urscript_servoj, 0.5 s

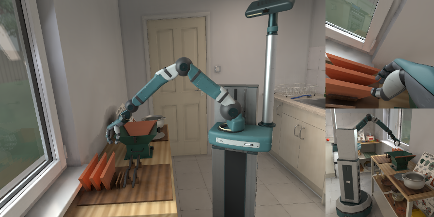R joints 67 39 91 12 20, 342 -598 228, 21 4 -98, 13 -99 -1, 23, tips 15 28 125, 21 66 125, 4 66 125. Torso joints 704. Base. Camera 1157 203 668, -85 -48 -23, -48 88 -6
servoj([1.1685, 0.6787, 1.5878, 0.2137, 0.3473])
rq_move(194)
set_thumb([0.015, 0.028, 0.125])
set_index([0.021, 0.066, 0.125])
set_middle([0.004, 0.066, 0.125])
set_torso([0.704])
set_base([0.000, 0.000, 0.0000])

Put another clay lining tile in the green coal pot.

servoj([1.0453, 0.8052, 1.5133, 0.1309, 0.0567])
set_thumb([0.015, 0.028, 0.124])
set_index([0.021, 0.065, 0.125])
set_middle([0.004, 0.065, 0.126])
set_base([0.000, 0.000, -0.0001])
